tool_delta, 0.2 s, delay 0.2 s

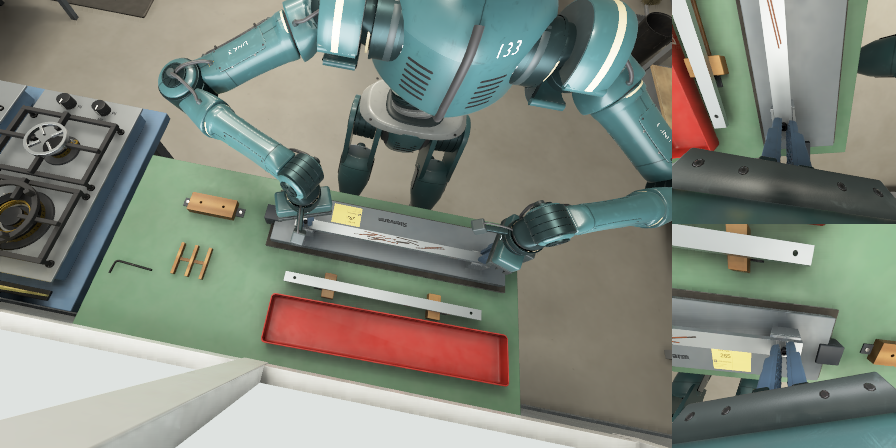R -31 672 259, 0 100 -1, -99 0 -16, 9. L 390 673 181, 0 100 -1, 48 1 88, 8. Base. Camera 770, 6 93 35, 100 -6 0

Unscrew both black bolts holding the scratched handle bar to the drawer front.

R498501500500499388491 L501501499500501388492 B500500500
